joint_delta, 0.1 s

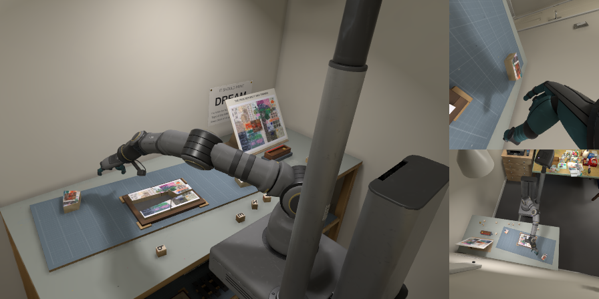R joints -41 69 -48 64 -78 -33 61, 694 207 97, 52 -22 -82, 42 91 3, 44, tips 13 1 104, 13 78 105, 5 36 62. Torso joints 591. Base. Camera -281 602 738, 64 -62 -46, -67 -74 7

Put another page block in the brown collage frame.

R531538495418442469565499t500501500i500500500m500500499 B500500500
